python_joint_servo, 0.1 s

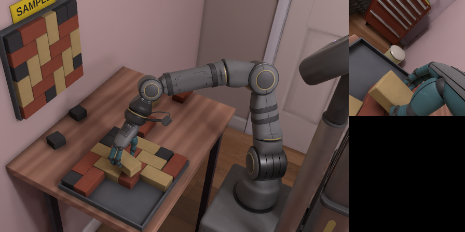R joints 52 26 90 99 0 53 -45, 410 237 93, 0 0 -100, 23 97 0, 38, tips 13 13 105, 18 64 105, 3 64 105. Torso joints 359. Base. Camera -24 886 940, 31 -69 -66, -88 -47 7
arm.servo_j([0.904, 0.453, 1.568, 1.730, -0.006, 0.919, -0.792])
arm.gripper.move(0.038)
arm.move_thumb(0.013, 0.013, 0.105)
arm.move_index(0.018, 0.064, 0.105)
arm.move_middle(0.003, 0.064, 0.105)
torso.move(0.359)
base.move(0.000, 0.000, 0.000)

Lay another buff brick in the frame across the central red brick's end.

arm.servo_j([0.492, 0.580, 1.340, 1.550, -0.101, 0.964, -0.824])
arm.gripper.move(0.024)
arm.move_thumb(0.015, 0.039, 0.098)
arm.move_index(0.018, 0.047, 0.101)
arm.move_middle(0.004, 0.055, 0.103)
